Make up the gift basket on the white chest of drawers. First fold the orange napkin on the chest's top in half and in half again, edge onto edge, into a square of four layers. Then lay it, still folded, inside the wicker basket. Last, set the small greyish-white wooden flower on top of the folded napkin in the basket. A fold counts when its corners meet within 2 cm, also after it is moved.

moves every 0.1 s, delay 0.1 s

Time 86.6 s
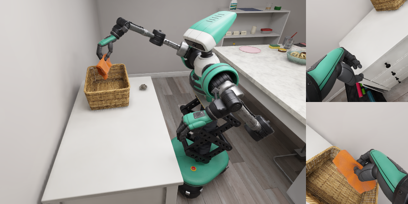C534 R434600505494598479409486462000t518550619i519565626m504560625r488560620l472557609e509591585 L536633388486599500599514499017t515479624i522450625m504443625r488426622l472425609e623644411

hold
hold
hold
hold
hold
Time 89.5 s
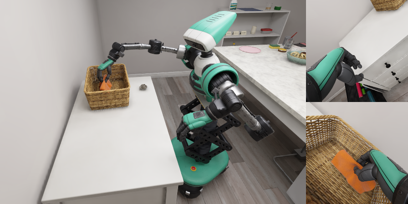C534 R429639512504598482412495453000t518550619i519565626m504560625r488560620l472557609e505609594 L536633388486599500599514499017t515479624i522450625m504443625r488426622l472425609e623644411

R503514501
R498515499
R496515499e500505500
R497514500499500501500e500503503
R499513500499500502500
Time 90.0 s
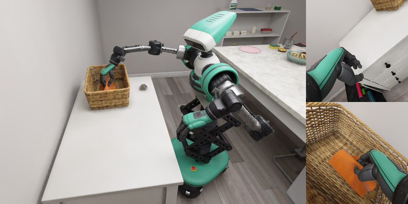C534 R431647512508599485411500455000t518550619i519565626m504560625r488560620l472557609e505611595 L536633388486599500599514499017t515479624i522450625m504443625r488426622l472425609e623644411

R500512500499500502500
R501512500499500502500
R501508500
hold
hold
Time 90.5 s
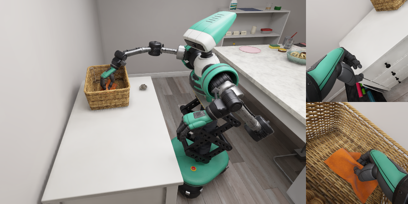C534 R431652512504598483411496455000t518550619i519565626m504560625r488560620l472557609e505614597 L536633388486599500599514499017t515479624i522450625m504443625r488426622l472425609e623644411

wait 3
R500505501t500512495i502483495m500495498r500505502l499505501
R500506501t498481507i502507502m500517503r499521505l496522502
Rt497452508i502531501m500538502r500532504l499538497
Rt497442504i500540498m500542501r500537501l501537493
Rt499452495i500531495m500537497r500532497
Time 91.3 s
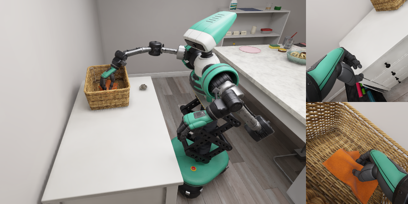C534 R431652512503598483411495455027t516532626i521575629m504574627r488577624l469579611e505614597 L536633388486599500599514499017t515479624i522450625m504443625r488426622l472425609e623644411

Rt498464490m500524494r500520496l502511495
Rt498475491m501516495r500507498l501505497
Rt498486494i500504499m500502500r500500499
Rm500493503r500497501
Rt499500500i500504499m500491503
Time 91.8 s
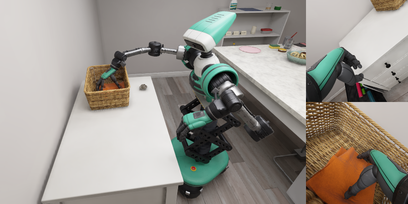C534 R431653512505598483411497455096t516476618i521603625m504616622r488608621l473603603e505614597 L536633388486599500599514499017t515479624i522450625m504443625r488426622l472425609e623644411

R500501500t500509504m500492502
Rt500512505i501500500m500492501
Rt500511505i501500500m500492502
Rt500511504i500501500m499493501
Rt500510503m499495501
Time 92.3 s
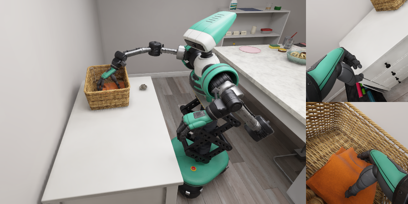C534 R431653512504598483411496455096t515481621i522605625m504607625r488607622l473603603e505614597 L536633388486599500599514499017t515479624i522450625m504443625r488426622l472425609e623644411

Rt500510504
hold
Rt499508503
Rt499508502
hold
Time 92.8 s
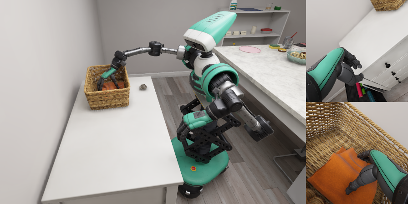C534 R431653512505598483411497455096t516487623i521606624m504605625r488607622l473603603e505614597 L536633388486599500599514499017t515479624i522450625m504443625r488426622l472425609e623644411

Rm500499501
hold
Rt499504501
Rm501500500
hold
Rt498503501m500501500
Rt498502501
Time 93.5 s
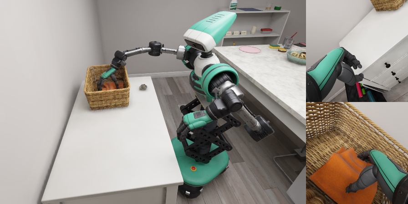C534 R431652512505598483411497455096t516490623i521606624m504604626r488607622l472603603e505614597 L536633388486599500599514499017t515479624i522450625m504443625r488426622l472425609e623644411

Rm500502500
Rt498501500
Rm500502499
Rt498500500
hold
